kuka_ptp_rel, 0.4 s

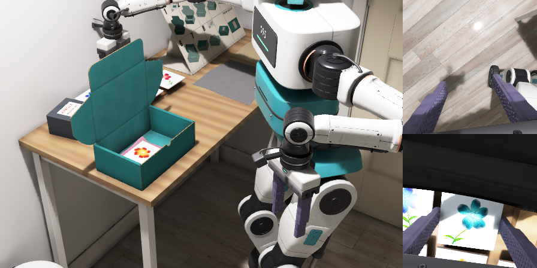R joints 75 59 -86 59 -92 78 -136, 517 -518 56, 0 0 -100, -70 -72 0, 99. L joints 90 118 -87 138 -88 92 -145, 209 439 174, 0 0 -100, 26 -97 0, 78. Torso joints 376. Base. Camera 615 1375 1106, -17 -80 -57, -98 21 0

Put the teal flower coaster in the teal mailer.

R: PTP_REL {A1 1.53, A2 7.34, A3 0.44, A4 13.78, A5 -0.86, A6 2.88, A7 6.98}
R: GRIP(88.4)
